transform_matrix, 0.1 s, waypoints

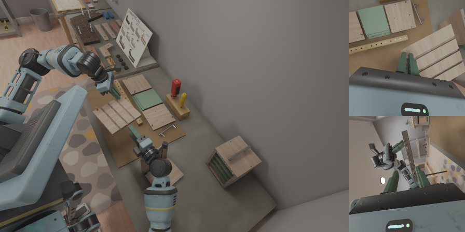R 501 -62 261, 0 100 0, -1 0 -100, 45. L 554 146 275, 34 -23 -91, -57 -82 0, 6. Base. Camera 315 -453 944, 46 40 -79, 76 -65 11
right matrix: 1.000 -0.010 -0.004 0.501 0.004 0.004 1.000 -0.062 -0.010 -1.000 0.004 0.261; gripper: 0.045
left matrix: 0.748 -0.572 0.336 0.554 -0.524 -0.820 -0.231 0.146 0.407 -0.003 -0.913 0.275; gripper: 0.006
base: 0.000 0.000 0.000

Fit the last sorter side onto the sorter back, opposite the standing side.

right matrix: 1.000 -0.001 0.002 0.501 -0.002 0.003 1.000 -0.057 -0.001 -1.000 0.003 0.261
left matrix: 0.724 -0.608 0.326 0.557 -0.557 -0.794 -0.244 0.140 0.407 -0.005 -0.913 0.283; gripper: 0.000
base: 0.001 0.000 0.000
